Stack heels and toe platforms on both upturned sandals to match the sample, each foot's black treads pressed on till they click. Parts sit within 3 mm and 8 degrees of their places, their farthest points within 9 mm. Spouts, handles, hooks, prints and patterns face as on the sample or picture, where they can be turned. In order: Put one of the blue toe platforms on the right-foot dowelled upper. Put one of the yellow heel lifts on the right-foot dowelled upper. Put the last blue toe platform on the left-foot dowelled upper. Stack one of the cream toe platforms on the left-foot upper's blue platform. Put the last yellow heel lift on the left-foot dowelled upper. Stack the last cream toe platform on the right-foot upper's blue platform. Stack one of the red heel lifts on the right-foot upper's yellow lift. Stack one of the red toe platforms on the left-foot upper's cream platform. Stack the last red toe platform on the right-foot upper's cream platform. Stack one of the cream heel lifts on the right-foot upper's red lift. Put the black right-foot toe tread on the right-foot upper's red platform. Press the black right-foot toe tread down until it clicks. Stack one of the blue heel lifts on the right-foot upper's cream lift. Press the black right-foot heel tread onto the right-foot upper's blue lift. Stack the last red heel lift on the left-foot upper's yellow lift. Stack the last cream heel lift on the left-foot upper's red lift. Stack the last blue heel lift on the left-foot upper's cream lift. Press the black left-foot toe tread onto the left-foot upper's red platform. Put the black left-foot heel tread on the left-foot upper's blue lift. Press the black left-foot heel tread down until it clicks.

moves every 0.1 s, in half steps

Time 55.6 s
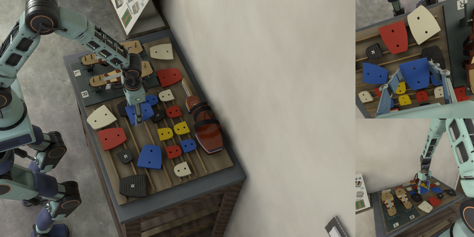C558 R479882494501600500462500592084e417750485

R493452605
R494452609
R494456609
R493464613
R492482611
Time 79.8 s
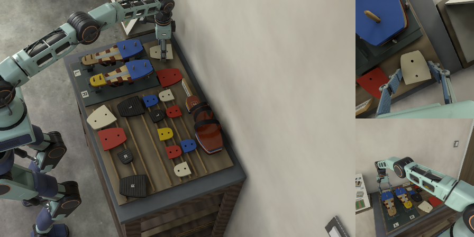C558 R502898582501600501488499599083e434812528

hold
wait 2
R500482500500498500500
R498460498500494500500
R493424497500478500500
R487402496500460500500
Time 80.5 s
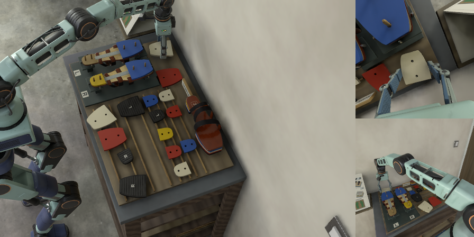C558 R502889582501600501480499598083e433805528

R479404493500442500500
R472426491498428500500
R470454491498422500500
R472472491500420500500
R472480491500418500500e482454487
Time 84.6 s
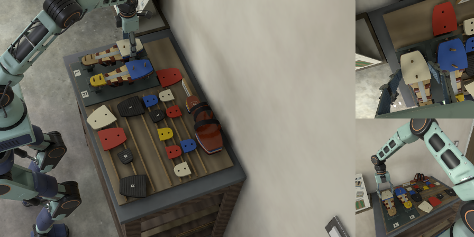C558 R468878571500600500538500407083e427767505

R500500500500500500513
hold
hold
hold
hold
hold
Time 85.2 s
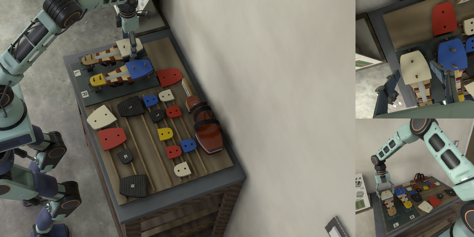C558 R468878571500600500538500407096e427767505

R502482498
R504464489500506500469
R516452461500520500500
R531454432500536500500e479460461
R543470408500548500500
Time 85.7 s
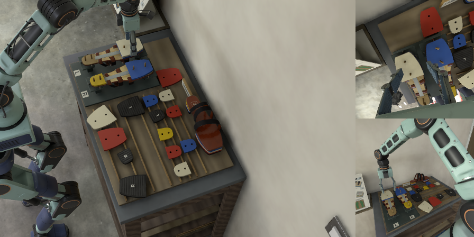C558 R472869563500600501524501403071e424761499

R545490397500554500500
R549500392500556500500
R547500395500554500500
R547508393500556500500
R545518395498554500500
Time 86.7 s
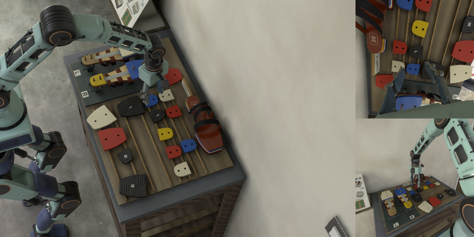C558 R498878505500600501428501430065e429759479

R542540402500552498500
R543538404500550498500
R542536410500546500500
R531528434500534500500
R519518456498522498500
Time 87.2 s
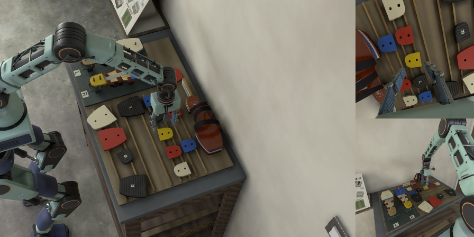C558 R509888481500600501405500468065e437767472

R509508480498512498500
R503502493
hold
hold
hold
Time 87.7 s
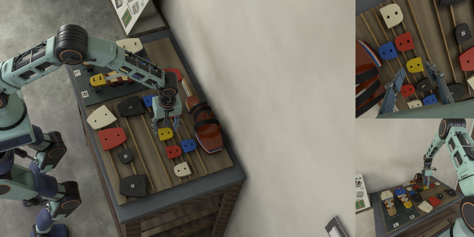C558 R510889478501600500404501473065e438768471

hold
R500514500e503506508
R500524502
R500526502
R500520500
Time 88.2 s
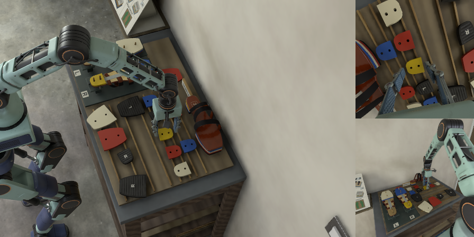C558 R510893478501600500404501473065e440770472

R500514500
R500510500
hold
hold
R500500500500500500484
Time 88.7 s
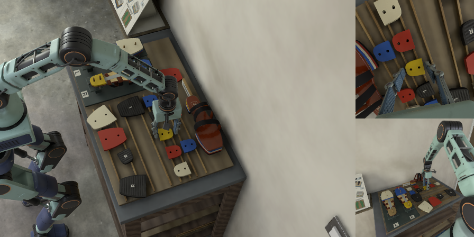C558 R510895478501600500404501473065e440771472

hold
hold
hold
hold
hold
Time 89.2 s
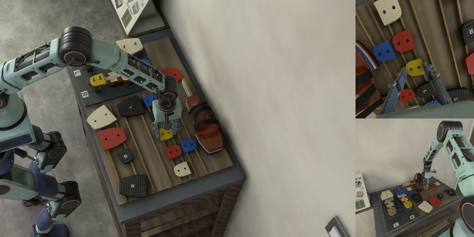C558 R510895478501600500404501473052e441771472

hold
hold
R496482503500504500500
R488464510500512500500
R463454533500536500500
R441456557500564500500
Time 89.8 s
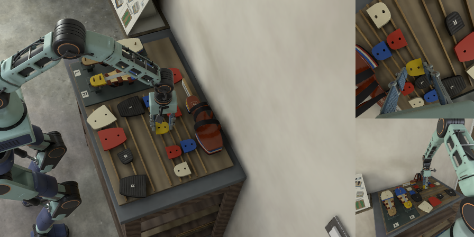C558 R505888483501600501400501492052e436766475

R427460571500580500500
R421466574500584500500
R421470572500584502500
R421470572500584502500
R421470572500586502500
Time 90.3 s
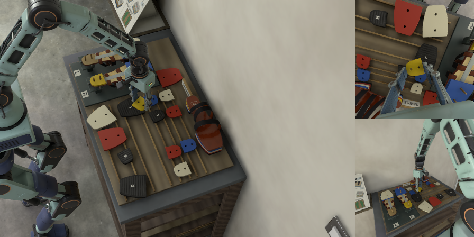C558 R483879503502600501425501566052e418752489

R419470574500586502500
R421470572501584504500
R421470572501586504500
R423470572500586502500
R423472572500584502500e433482525
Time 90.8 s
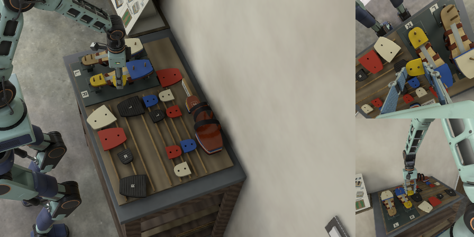C558 R461870523501600501496499600052e399745498

R421478572500584502500
R419484574500586502500
R419492573500586502500
R419498573500586502500
R425504572500582500500
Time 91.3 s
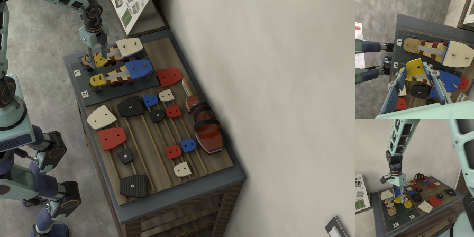C558 R439868544501600501570499572052e383742504

R428508567500578500500
R444508550502560500500
R467506532502538502500
R486504514500518502500
R497502505500506500500
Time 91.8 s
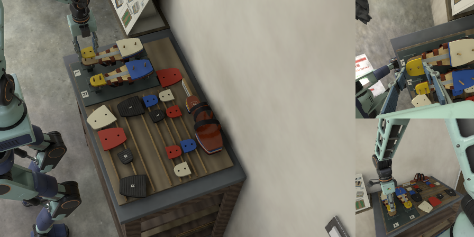C558 R428869554501600501592499539052e376743509

hold
hold
R500506500
R500512500
R500512500
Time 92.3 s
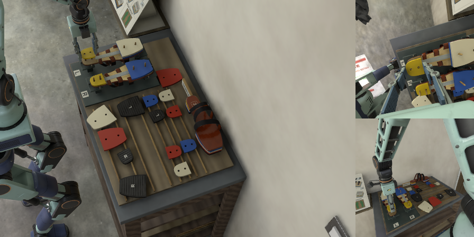C558 R428871554501600501592499538052e376744509

R500510500
R500510500
R500510500
R500514498
R500520498
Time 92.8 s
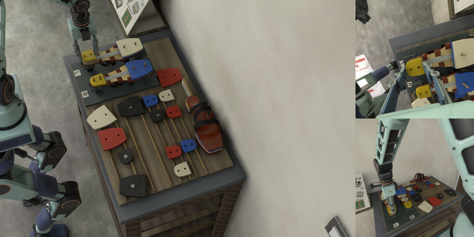C558 R428874553501600501592499539052e377745511

R500522500
R500522500500500500506
R500518500
R500512500
R500506500
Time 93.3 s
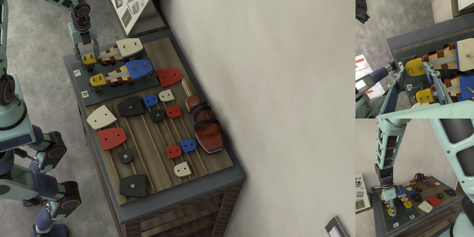C558 R428879553501600501592499539054e378747514

hold
hold
R500500500500500500510
hold
hold
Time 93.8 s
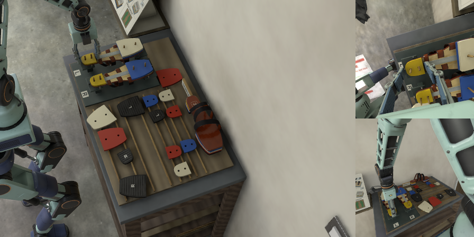C558 R428879553501600501592499539064e378747514

hold
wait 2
R500482502500500500534
R502464498500502500500
R510448474500516500500
R520444448500532500500
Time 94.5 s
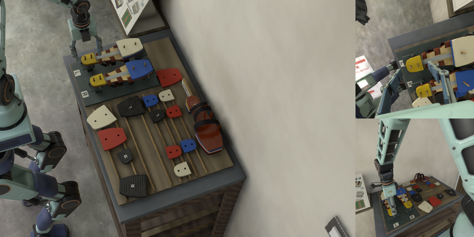C558 R429872551501600501594498534088e377744509

R529464422500548502500
R534490403498560502500
R539502396498566500500
R539502394498566500500
R537504394498564500500e510496486
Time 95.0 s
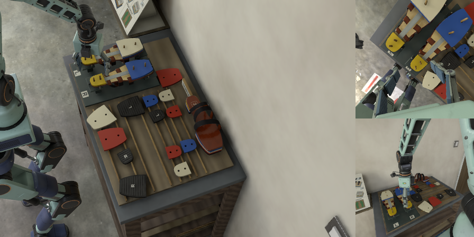C558 R438868526500600501598500480098e378739498

R538512398498564500500e514502498
R537532405498562500500e529510517
R534552415498554498500e546520535
R528572426498546498500e562530544
R521578444500534500500
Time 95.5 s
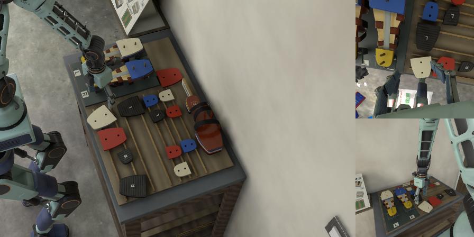C558 R448879501500600501573500431098e389743504

R512564465500520500500
R505544483498510498500
R499520496
R500504500
hold
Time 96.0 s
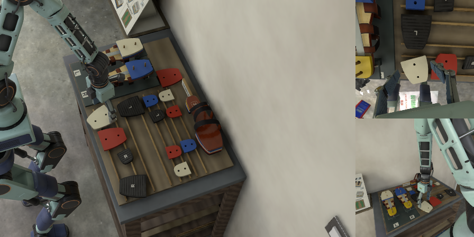C558 R449889496501600500565500424098e398748508

hold
hold
hold
R500518500
R500532500
R500530500
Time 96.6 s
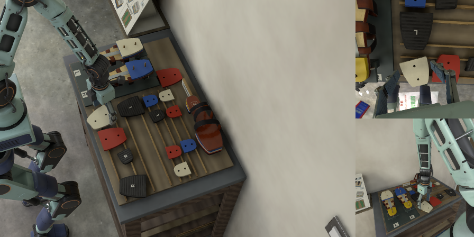C558 R449894496501600500566499425098e401750509

R500522500
R500514500
R500508500
R500504500
R500502500
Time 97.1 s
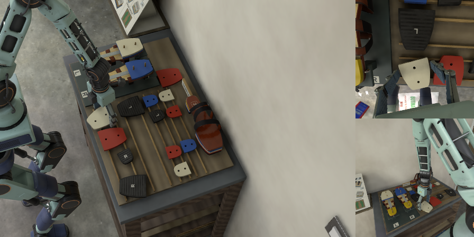C558 R449897496501600500566499425098e404752509

hold
R500500500500500500482
hold
hold
hold
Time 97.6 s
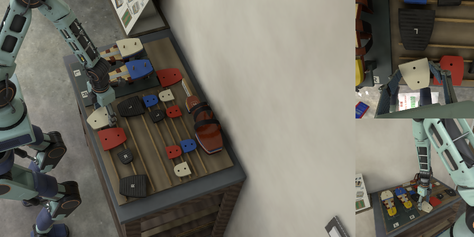C558 R450897496501600500566499425086e404752509

hold
hold
hold
R500482502500498500500
R503462506500492500500
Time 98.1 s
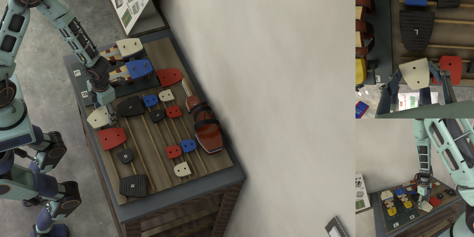C558 R450894496501600500567499425084e403751509

R509440517500470500500
R517426530500448500500
R523436539500432500500
R528454544500422500500
R528468546498420502500
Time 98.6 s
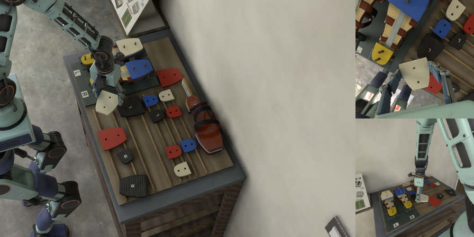C558 R455878506501600500597499474084e394745503

R526472546500420500500
R528474546502418500500
R528476546502420500500
R526480544500422500500
R526480546500420500500
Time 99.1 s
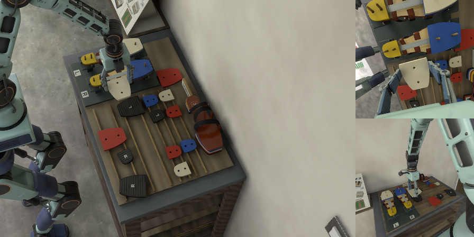C558 R462871518501600500587499549084e396745502

R526482546500420500500
R526486544502422500500
R526490546502422498500
R526496546502422498500
R526498548500418500500
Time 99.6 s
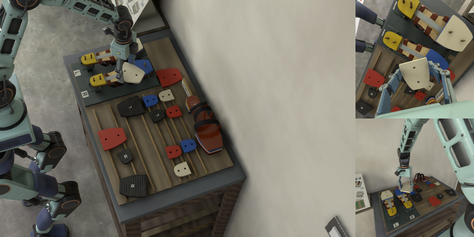C558 R470869531501600501528499596084e402747503

R528500544500418500500
R525504542502424500500
R523508543502428500500
R520508533500444498500
R512508520500466498500
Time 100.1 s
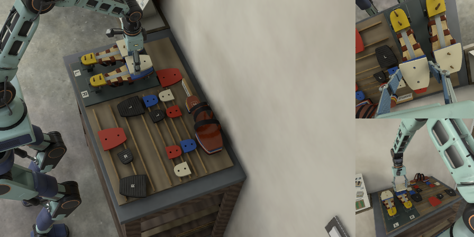C558 R476870542501600500466500594084e410753505

R504504510502484500500
hold
hold
R500498500500500500500
R500500500
R500504500
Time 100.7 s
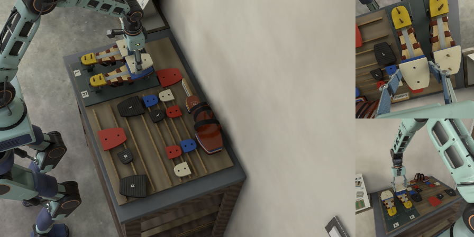C558 R476871543501600501461499592084e411754505

R500508500
R500510500
R500510500
R500510500
R500510500
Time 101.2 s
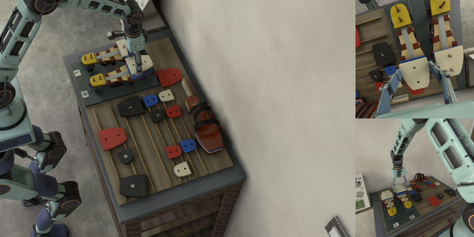C558 R476873543501600501461499592084e412754506

R500514500
R498518500
R500520500
R500516500
R500508498
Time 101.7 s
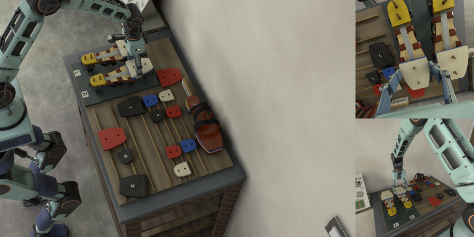C558 R476878543501600501461499592084e413756507

hold
hold
hold
R500500502500498500514
hold
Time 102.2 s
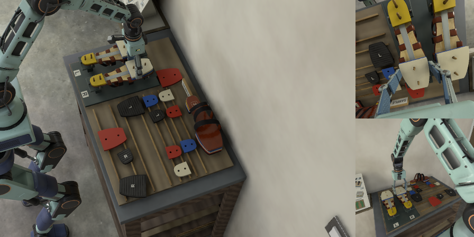C558 R476878543501600501461499592090e413756507

R500500500
hold
hold
hold
R502484498
R507466495500500500464
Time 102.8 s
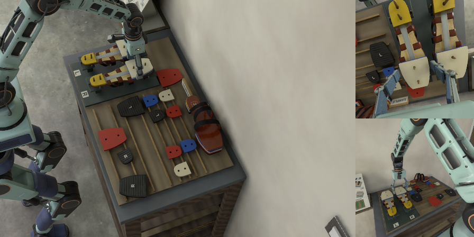C558 R476876542501600501461499592098e413756507

R528452475e494490489
R551452455e507496483
R569474440e529510477
R578502432e547524478
R581524427
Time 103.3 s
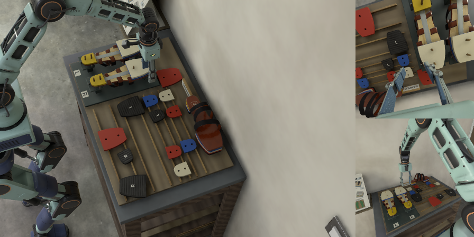C558 R493869528500600501461499592062e418757502

R577536430
R574546435
R573552439
R569556440
R562554445
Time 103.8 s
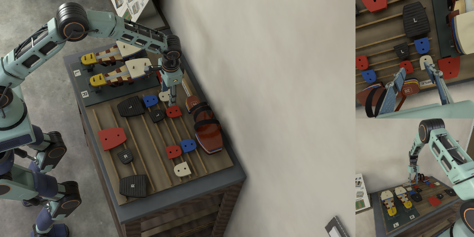C558 R513883510500600501461499592062e435771496

R548542457
R530526473
R514510487
R504502497
hold
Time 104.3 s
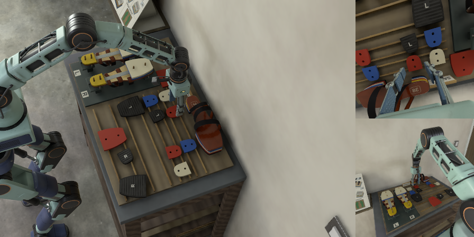C558 R519888505501600501461499592062e441778493

hold
hold
R500518500
R500534500498500500500
R500532500
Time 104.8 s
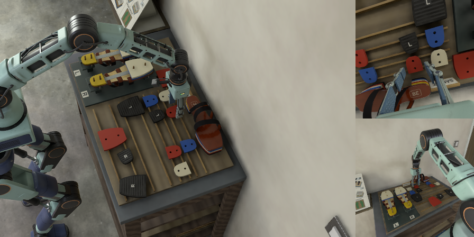C558 R519893505500600500461500592062e442780493

R500520500
R500512500
R500510500
hold
hold
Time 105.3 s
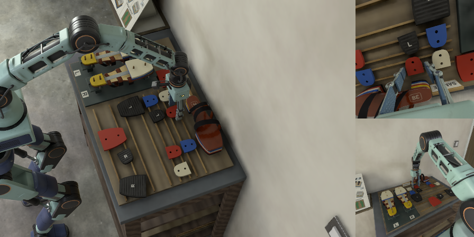C558 R519895505501600500461500592062e443781494

R500500500500500500483
hold
hold
hold
hold
